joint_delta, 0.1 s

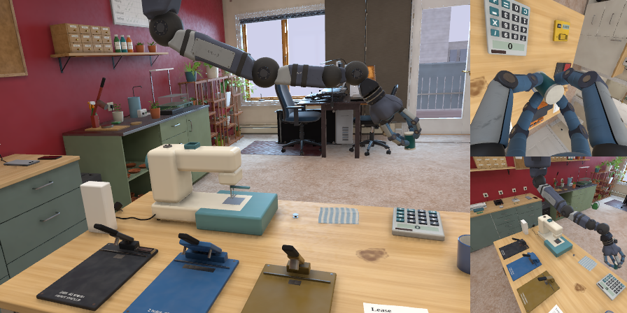R joints -45 57 36 0 -55 45, 515 513 1086, 44 44 -79, 89 -11 44, 30, tips 0 -22 146, 23 0 146, -1 23 145, -24 0 146. Torso joints 609. Base. Camera 1111 -503 1345, -81 53 -26, 56 83 -7

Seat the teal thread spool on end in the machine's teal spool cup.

R500505465500530500485t500511494i484503493m502484493r519500491 T524 B500500500
